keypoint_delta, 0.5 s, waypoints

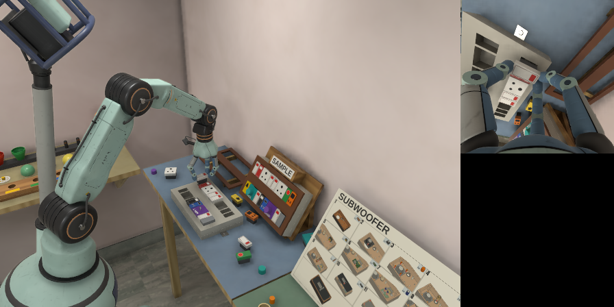R -109 852 1293, 0 100 1, 87 0 49, 31, tips 0 -50 147, 8 6 147, -8 6 147. Base. Camera 1735, -1 51 86, 100 2 0

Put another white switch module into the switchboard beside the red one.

R500507499516501507490501492t500515498i492491494m507491494 B500500500
